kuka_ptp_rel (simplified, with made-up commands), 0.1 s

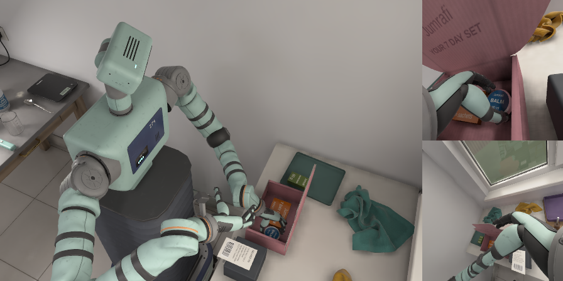R joints 58 74 -24 114 -85 67 -115, 435 -132 486, -26 91 -31, 90 12 -42, 81, tips 13 -10 103, 18 89 104, 3 90 105. L joints 30 15 -43 90 20 -94 121, 504 70 29, 18 -25 -95, -82 -57 0, 56, tips 12 -4 105, 18 -72 106, 3 -73 105. Torso joints 303. Base. Camera 614 -583 1251, -31 59 -75, 90 44 -3

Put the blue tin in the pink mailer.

L: PTP_REL {A1 -0.06, A2 -0.33, A3 1.28, A4 1.89, A5 1.08, A6 -2.46, A7 -0.54}
L: GRIP(68.3)
L: SET_thumb({thumb_x 0.0, thumb_y 6.1, thumb_z 0.0})
L: SET_index({index_x 0.0, index_y -7.6, index_z 0.0})
L: SET_middle({middle_x 0.0, middle_y -6.6, middle_z 0.0})
